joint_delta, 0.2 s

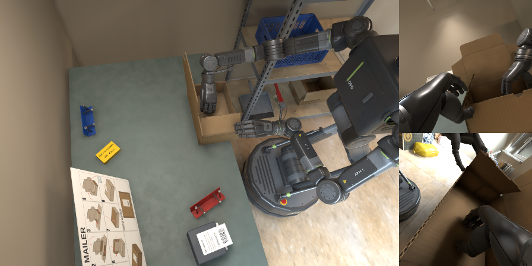R joints 52 20 -34 44 75 -83 -86, 555 -199 817, 1 0 -100, 2 100 0, 39, tips 15 20 124, 21 75 125, 4 74 125, -13 75 122, -28 77 109. L joints 31 18 -81 101 -56 -74 110, 460 -30 898, 77 -26 -58, -63 -21 -74, 42, tips 15 -21 124, 20 -78 125, 4 -77 125, -13 -77 122, -27 -78 109. Torso joints 342. Base. Camera 820 513 1960, -15 -44 -88, -98 15 9

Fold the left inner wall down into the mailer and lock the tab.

R496497499488499505489497t500503500i500499500m500500500r500500500l500501499 L530517494525569537412502t501502500i501500500m500499501r500501500l500501500 B500500500
